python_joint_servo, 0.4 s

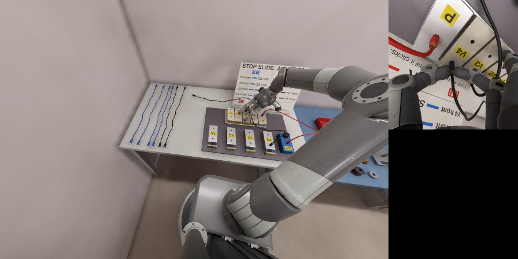R joints 44 40 44 96 -40 57 -139, 656 -94 897, 13 13 -98, -64 77 2, 4, tips 0 -17 159, 30 94 176, 0 11 162, -30 94 176. Torso joints 690. Base. Head 13 57. Camera 7 172 1546, 53 12 -84, 22 -98 0
arm.servo_j([0.776, 0.705, 0.764, 1.667, -0.692, 0.999, -2.425])
arm.gripper.move(0.004)
arm.move_thumb(0.000, -0.017, 0.159)
arm.move_index(0.030, 0.094, 0.176)
arm.move_middle(0.000, 0.011, 0.162)
arm.move_ring(-0.030, 0.094, 0.176)
torso.move(0.690)
base.move(0.000, 0.000, 0.000)
head.move(0.220, 0.997)

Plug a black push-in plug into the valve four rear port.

arm.servo_j([0.774, 0.708, 0.762, 1.667, -0.693, 0.998, -2.424])
arm.gripper.move(0.000)
arm.move_thumb(0.000, 0.004, 0.146)
arm.move_middle(0.000, -0.020, 0.139)
arm.move_ring(-0.030, 0.095, 0.176)
